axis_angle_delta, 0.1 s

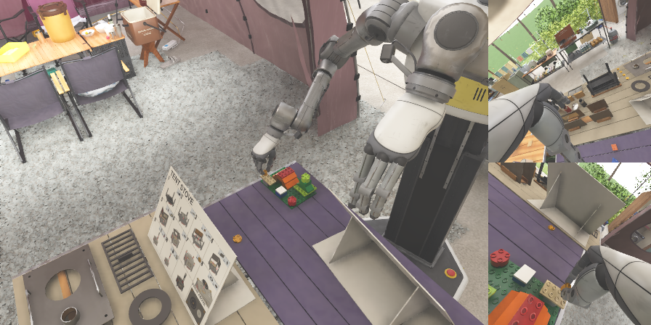R 328 -503 75, 1 1 -100, 98 -19 1, 2, tips 17 38 134, 17 64 135, 7 49 68, -11 47 60. L 659 45 623, 0 0 -100, -100 0 0, 104, tips 9 10 133, 25 -112 135, 7 -113 135, -11 -113 131. Base. Camera 1090 191 1057, -51 -54 -67, -68 73 -7

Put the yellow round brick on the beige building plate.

right position: -0.1 -0.2 -1.0; rotation: -0.73 0.06 -0.68 0.6; gripper: 0.0; thumb: 0.2 1.7 -0.6; index: 0.3 -1.6 -0.6; middle: 0.0 0.0 0.0; ring: 0.0 0.0 0.0
left position: 0.0 0.0 0.0
base: 0.0 0.0 0.0
